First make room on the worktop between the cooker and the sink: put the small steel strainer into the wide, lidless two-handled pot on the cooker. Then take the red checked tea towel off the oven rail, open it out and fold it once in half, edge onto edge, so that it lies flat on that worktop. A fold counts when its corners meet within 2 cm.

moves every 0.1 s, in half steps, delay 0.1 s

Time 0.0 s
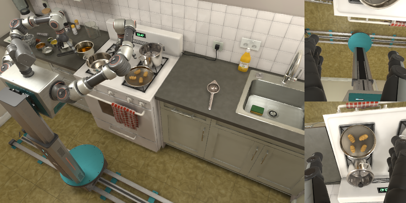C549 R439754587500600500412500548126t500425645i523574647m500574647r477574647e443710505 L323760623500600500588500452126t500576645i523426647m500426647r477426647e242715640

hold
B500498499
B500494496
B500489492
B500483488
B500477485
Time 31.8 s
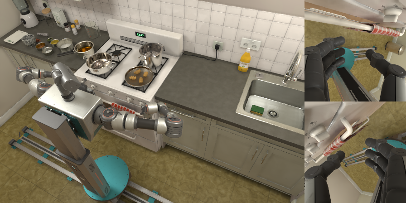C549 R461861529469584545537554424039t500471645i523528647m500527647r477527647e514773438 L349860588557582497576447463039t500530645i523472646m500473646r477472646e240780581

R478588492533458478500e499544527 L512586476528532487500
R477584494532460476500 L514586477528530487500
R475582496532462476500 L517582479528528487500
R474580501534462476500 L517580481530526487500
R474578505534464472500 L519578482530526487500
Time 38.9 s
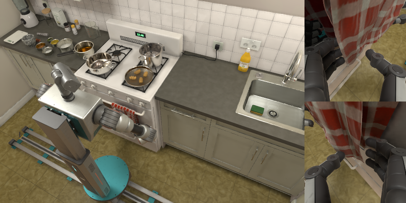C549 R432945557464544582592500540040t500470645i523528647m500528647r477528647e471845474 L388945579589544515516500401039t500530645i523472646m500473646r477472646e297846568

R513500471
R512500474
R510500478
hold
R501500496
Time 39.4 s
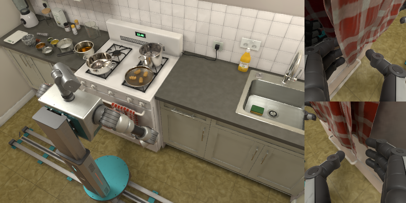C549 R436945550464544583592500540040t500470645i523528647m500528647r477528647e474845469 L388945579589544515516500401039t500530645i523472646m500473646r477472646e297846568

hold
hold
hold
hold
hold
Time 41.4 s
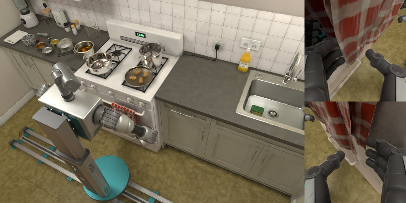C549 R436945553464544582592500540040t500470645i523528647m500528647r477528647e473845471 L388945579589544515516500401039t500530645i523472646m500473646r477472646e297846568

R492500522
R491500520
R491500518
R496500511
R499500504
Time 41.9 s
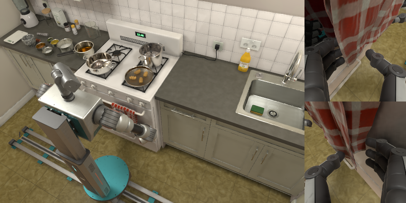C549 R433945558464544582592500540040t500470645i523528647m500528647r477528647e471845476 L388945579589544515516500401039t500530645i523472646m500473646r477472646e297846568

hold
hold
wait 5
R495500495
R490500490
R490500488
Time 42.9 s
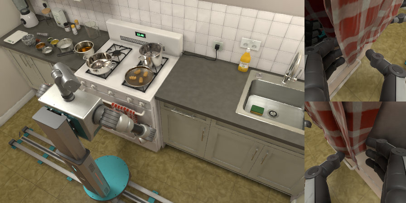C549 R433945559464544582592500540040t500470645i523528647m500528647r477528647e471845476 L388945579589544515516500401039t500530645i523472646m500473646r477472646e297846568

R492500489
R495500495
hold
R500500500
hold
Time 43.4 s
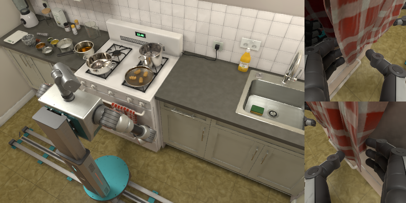C549 R431945557464544583592500540040t500470645i523528647m500528647r477528647e471846474 L388945579589544515516500401039t500530645i523472646m500473646r477472646e297846568

hold
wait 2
Lt500489500m500506501
Lt500488500m500512497
Lt500487500m500512497
Lt500487498m500512496
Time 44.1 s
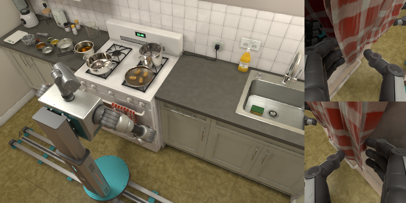C549 R431945556464544582592500540040t500470645i523528647m500528647r477528647e471846474 L388945579589544515516500401028t500523645i523472646m500477646r477472646e297846568

Lt500486497m500511495
Lt500486497m500511496
Lm500509496
Lm500508497
hold
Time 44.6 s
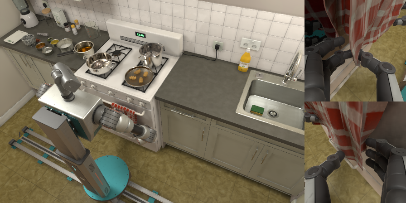C549 R431945556464544582592500540040t500470645i523528647m500528647r477528647e471846474 L388945579589544515516500401000t500508643i523472646m500491641r477472646e297846568

Lm500509497
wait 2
Lm500510496
Rt500505500m500495500
Rt500512500m500492500
Rt500513500m500488497
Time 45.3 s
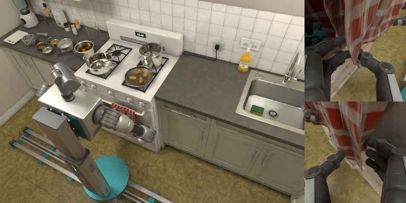C549 R431945556464544582592500540039t500471645i523528647m500527647r477528647e471846474 L388945579589544515516500401000t500508644i523472646m500491642r477472646e297846568

Rt500513499m500488497
Rt500514498m500488496
Rt500514497m500489496
Rt500512497m500489495
Rm500490496
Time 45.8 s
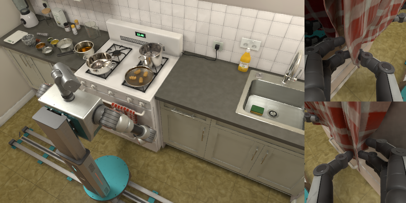C549 R431945556464544582592500540003t500490643i523528647m500510643r477528647e471846474 L388945579589544515516500401000t500508644i523472646m500491642r477472646e297846568

Rm500490496
hold
hold
Rm500490495
hold
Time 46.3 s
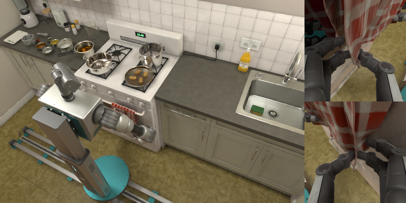C549 R431945556464544582592500540000t500492643i523528647m500509642r477528647e471846474 L388945579589544515516500401000t500508644i523472646m500491642r477472646e297846568

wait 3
R496488490497500505500 L494488491496500501500
R493476481493500507500 L489476484490500502500
R490466477492500510500 L484466480486500500500
R490460475490502512500 L486460478484500501500
R489444470487502517500 L483446475478498502500
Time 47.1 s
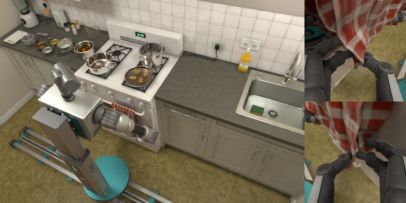C549 R429940553462546581592506540000t500492643i523528647m500509642r477528647e476843470 L386940576588545512517494402000t500508644i523472646m500491642r477472646e291843570

R486426466482502524500 L481426473472496503500
R486404468475504529500 L481404473465496506500
R487390470469508532500 L483390475457494510500
R490382477467510532500 L486382480453490510500
R493378485465512533500 L492380487453488512500
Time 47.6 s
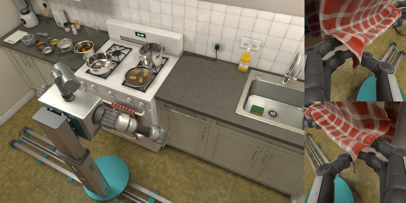C549 R426918545456553573589533531000t500492643i523528647m500509642r477528647e493829460 L381918569585553502522467408000t500508644i523472646m500491642r477472646e274829579

R495378495463514531500 L497378494454486514500
R498378500462516529500 L502378500456484514500
R501376506464516529500e532442486 L507376503456482514500
R502376512464518529500e530444497 L510376508456480514500
R505376517464522529500e524450500 L511378514458478516500
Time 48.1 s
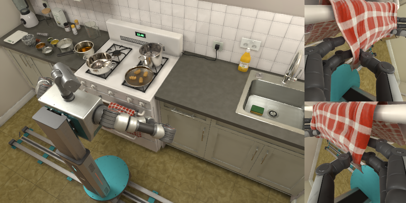C549 R425885542449562560578563501000t500492643i523528647m500509642r477528647e505812453 L380885567578562490541437434000t500508644i523472646m500492642r477472646e262811586

R508378521464524527500e521454504 L514380520458478516500
R511380527464526529500 L516380524458476514500
R515384530466528528500 L517382527457472512500e504454522
R518384535468528528500 L518384533457470512500e508456523
R519386539468530528500 L521386539459470511500e512460522
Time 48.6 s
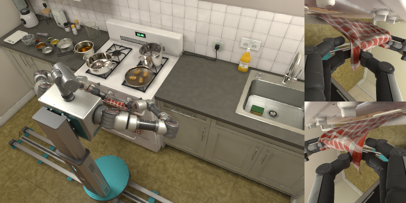C549 R428852548445567550555574461000t500492643i523528647m500509642r477528647e511799455 L383852572572567481562426475000t500508644i523472646m500492642r477472646e260798592

R521388541469530530500 L523388541459470509500m500510495e516462522
R522388543469530530500 L523388541459470509500
R521388541471532530500 L521388541459470509500
R521386539472532527500 L521386539461470509500
R518386535472530527500 L520386533463470507500
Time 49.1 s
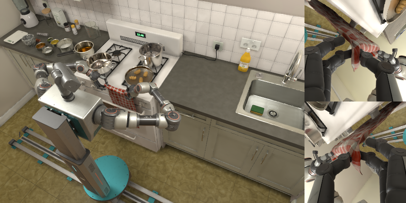C549 R434821559441566547519567429000t500492643i523528647m500508642r477528647e513789462 L389820583571566476570432523000t500508644i523472646m500492642r477472646e265787598

R515386530474528527500e504456532 L517386529465470506500
R515382526476528527500e505452526 L513384526465472506500
R512382522478526524500e504452524 L510382523467474506500
R509382517482524524500 L509382517470474503500
R508380513484524523500 L508380513472476501500e514446510
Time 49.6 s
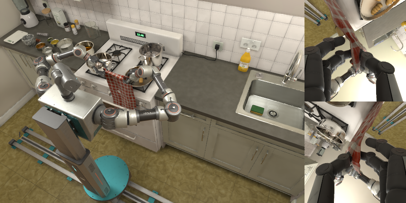C549 R438788567438562548482548414000t500492643i523528647m500508642r477528647e514777471 L393788591574562474562452562000t500508644i523472646m500492642r477472646e271775602

R506380509486524523500 L505380507473476499500
R503380506488524522500 L503380504475476498500
R500380502490524522500 L500380502475478496500
R498380500492522524500 L500380500477478494500
R500380498494522523500 L498380498476478492500
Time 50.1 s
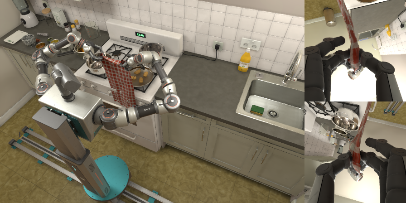C549 R439755569437556554454529416000t500492643i523528647m500508642r477528647e514764476 L395755593580556476546471584000t500508644i523472646m500492642r477472646e275761604

R499380496494522523500e493444505 L497380496478478492500
R497380494496522523500e492442501 L497380494478478490500
R497382492498522525500 L497382492479478487500
R497394492500520522500 L495392493482482489500
R497408494501516518500 L497406494484484489500
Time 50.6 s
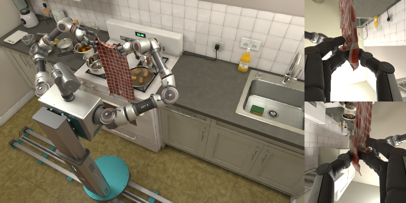C549 R439722568438545564433512427000t500492643i523528647m500508642r477528647e511749478 L394722592588544483525487596000t500508644i523472646m500492642r477472646e277747603

R497430496502512514500 L497432496488488490500
R497452496502508510500 L497454496493492493500
R498476498501504506500 L500476498
R500494500
hold
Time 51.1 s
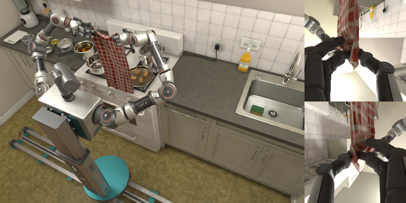C549 R438705567440537571425504434000t500492643i523528647m500508642r477528647e509741478 L393704591592537488515495599000t500508644i523472646m500492642r477472646e278739601

hold
hold
hold
hold
hold
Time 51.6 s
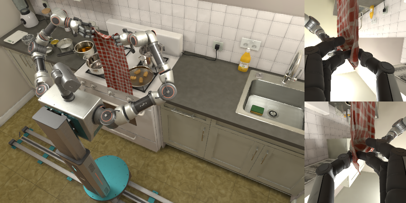C549 R438705567440537571425504434000t500492643i523528647m500508642r477528647e509742478 L394705591592537488515495599000t500508644i523472646m500492642r477472646e278739601

hold
hold
hold
hold
hold
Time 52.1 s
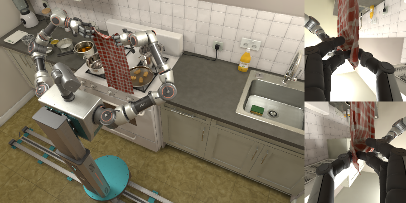C549 R438705567440537571425504434000t500492643i523528647m500508642r477528647e509742478 L394705591592537488515495599000t500508644i523472646m500492642r477472646e278739601

hold
hold
hold
hold
hold
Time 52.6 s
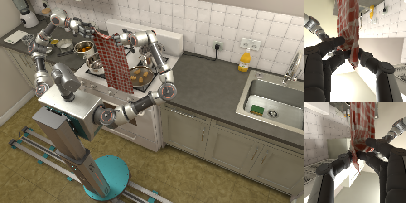C549 R438705567440537571425504434000t500492643i523528647m500508642r477528647e509742478 L394705591592537488515495599000t500508644i523472646m500492642r477472646e278739601

B500498500
B500493500
B500485500
B500476500
B500468499
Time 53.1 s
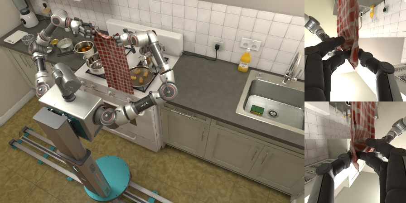C549 R440705566440537571425505434000t500492643i523528647m500508642r477528647e512742477 L395705590592537488515495599000t500508644i523472646m500492642r477472646e281739599

B500461499
B500454499
B500448499
B500443499
B500439499
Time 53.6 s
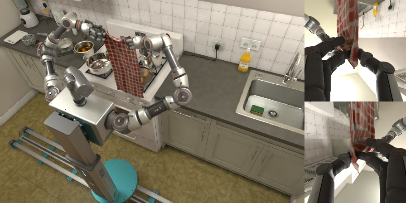C549 R461705555440537571425504434000t500492643i523528647m500508642r477528647e532742466 L416705579592537487515495599000t500508644i523472646m500492642r477472646e302739589

B500436499
B500433499
B500431499
B500430499
B500430499
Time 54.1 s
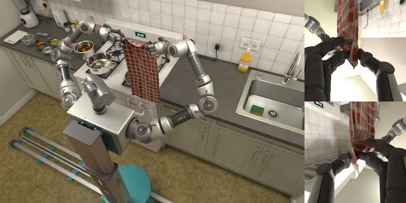C549 R493705537440537571425504435000t500492643i523528647m500508642r477528647e564742448 L448705562592537487516495599000t500508644i523472646m500492642r477472646e334739572

B500431499
B500434499
B500437499
B500441499
B501445499
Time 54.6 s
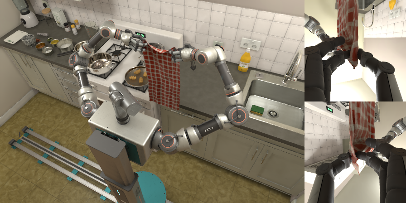C549 R527705519441537572424504435000t500492643i523528647m500508642r477528647e596742430 L482705544592537487516495599000t500508644i523472646m500492642r477472646e367739555

B501451499
B500457499
B500464499
B500471500
B500479500
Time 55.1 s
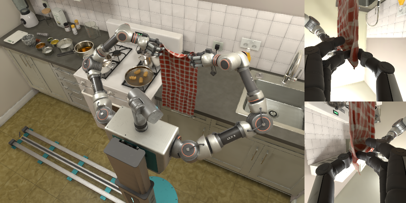C549 R550705506441537572424504435000t500492643i523528647m500508642r477528647e619742417 L506705531592537487516495599000t500508644i523472646m500492642r477472646e390739543

B500487500
hold
hold
hold
hold
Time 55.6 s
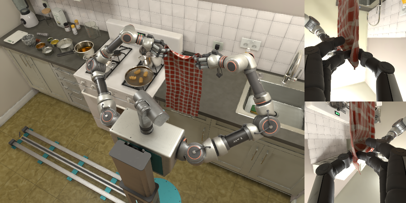C549 R555705503441537572424504435000t500492643i523528647m500508642r477528647e625742414 L511705528592537487516495599000t500508644i523472646m500492642r477472646e396739540

hold
hold
hold
hold
hold
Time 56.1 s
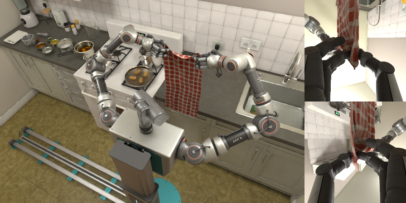C549 R555705503441537572424504435000t500492643i523528647m500508642r477528647e625742414 L511705528592537486516495599000t500508644i523472646m500492642r477472646e395739540

hold
hold
hold
hold
hold
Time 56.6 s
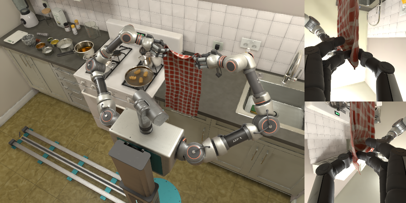C549 R555705503441537572424504435000t500492643i523528647m500508642r477528647e625742414 L511705528592537486516495599000t500508644i523472646m500492642r477472646e395739540

hold
hold
hold
hold
hold
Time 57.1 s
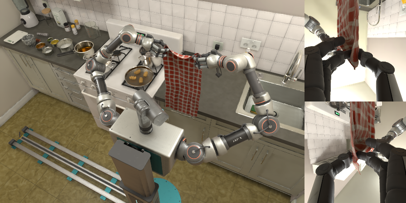C549 R555705504441537572424504435000t500492643i523528647m500508642r477528647e625742414 L511705528592537486516495599000t500508644i523472646m500492642r477472646e395739540

hold
hold
hold
R509498515502504502500 L509498515500494498500
R518494533505510505500 L518494533499488494500
R530492556507518507500 L530490556498482490500
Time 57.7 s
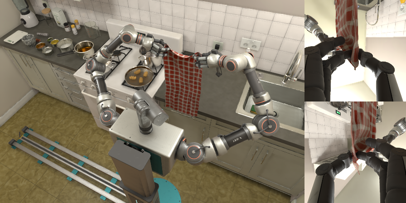C549 R556704506442535574423505437000t500492643i523528647m500508642r477528647e624742414 L512704531593536489513495599000t500508644i523472646m500492642r477472646e396739540

R540490574510524508500 L540490574498476486500
R549490591512526510500 L546490587497470484500
R554490600514528510500 L552490597499468482500
R555492604514530510500 L557490602501468482500
R557492604516530509500 L557494604501470484500
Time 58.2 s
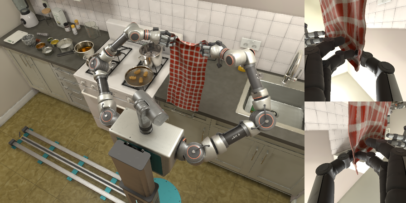C549 R568701529458523588410503456000t500492643i523528647m500508642r477528647e623741420 L524701553597523512489497599000t500508644i523472646m500492642r477472646e401738541

R557494604516528507500 L555496604501472484500
R555496606515526505500 L557498606503472483500
R555500606515526505500 L557498606503474485500
R555502606515526505500 L557500606503474485500e561486501
R555500606515526503500 L559500605505474485500e569490500
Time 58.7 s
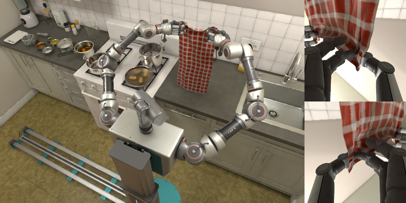C549 R584700558479509597402501479000t500492643i523528647m500508642r477528647e617741433 L540700582593509535465499594000t500508644i523472646m500492642r477472646e415738543

R555502604513524502500 L557500604506476487500
R555504602513522502500 L554504600506478489500
R552506598513522502500 L554504596506478489500
R546506587513520502500 L548506587504480489500
R540506574510518500500 L542508576505482491500
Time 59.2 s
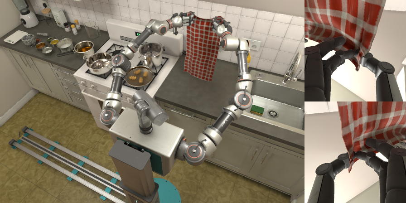C549 R599701585498498600400500498000t500492643i523528647m500508642r477528647e604742452 L555700609585498553447499585000t500508644i523472646m500492642r477472646e437738543

R533508561508516501500 L535508561505484493500
R525510550508514501500 L529512550505486493500
R519516539506510499500 L519514537503490495500
R513520526502508500500 L513518526502492498500
R503520508500504500500 L504518510500496500500
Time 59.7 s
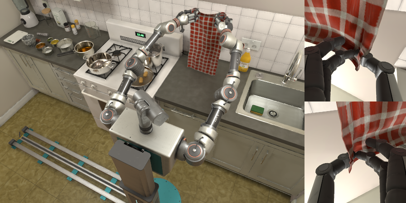C549 R607704599509492599400500509000t500492643i523528647m500508642r477528647e588745467 L562704623578492562438500579000t500508644i523472646m500492642r477472646e459743538

R496518489498500500500 L496520489498500502500
R487520472496496499500 L487522472499504504500
R479524461494494499500 L477526461497506507500
R473530448489490498500 L471532450495510509500
R469534438487488496500 L465536441496512513500
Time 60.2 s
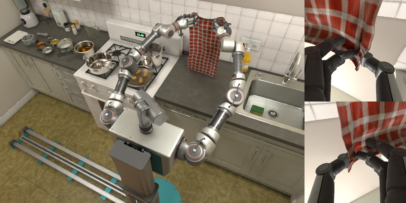C549 R604711594507495600400501508000t500492643i523528647m500508642r477528647e597746461 L559711618580495560440499580000t500508644i523472646m500492642r477472646e449742542

R466536433485486495500e560496435 L462536434497514517500
R463534429484482491500e553500434 L461534430499516518500
R464532433486482488500e545508443 L464530433501518518500
R467532439485482486500 L467530439503518520500
R467540439485480482500 L467540439506520521500
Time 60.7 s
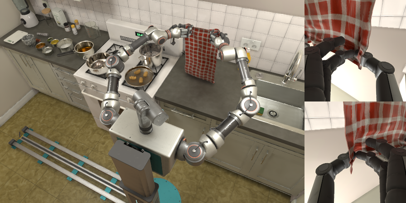C549 R594720576494507600401509494000t500492643i523528647m500508642r477528647e612745444 L550720600587508549451491587000t500508644i523472646m500492642r477472646e426741545

R466550435486478480500 L464552435510522523500
R463562429488476478500 L461562430512524524500
R460572424487472474500 L458572424515528526500
R460578422487470472500 L458578424517530525500
R460580426489470471500 L459582426516530524500
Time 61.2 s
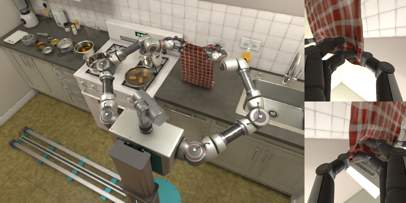C549 R584737557477522595408527471000t500492643i523528647m500508642r477528647e622753430 L539737581592523532474472593000t500508644i523472646m500492642r477472646e410748546

R459582428491470471500 L460582426518530523500
R459584428491468471500 L460584426520532523500
R460584426493468471500 L461584428520532521500e456536492
R460584426495468472500 L461584428520532521500
R460584426497468472500e512532455 L460584426522532519500
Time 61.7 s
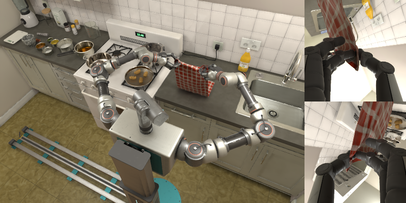C549 R573761537461538584430547447000t500492644i523528647m500508642r477528647e627763417 L528761561592538513507454588000t500508644i523472646m500492642r477472646e396759544

R461584428497468472500e509524460 L460584426521532517500
R461584428497468474500 L461584428521532517500
R461586428499468474500 L461586428523532514500
R460586426501468473500 L461586428522532512500
R460584426502468475500 L461584428521532513500
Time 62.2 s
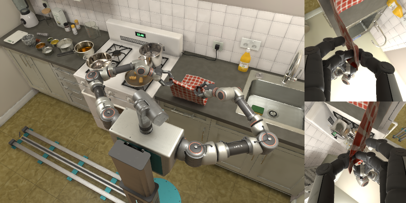C549 R562784517450550571461560430000t500492644i523528647m500508642r477528647e630772405 L517784541587550497537440570000t500508644i523472646m500492642r477472646e386768541

R461584428502468475500 L460584426521532513500
R461584428502468475500 L460584426522532510500
R459584428502466477500 L461584428522532510500e479518487
R461584428504466479500 L463584427522532510500e484514491
R461584428504468479500 L463584429522532508500
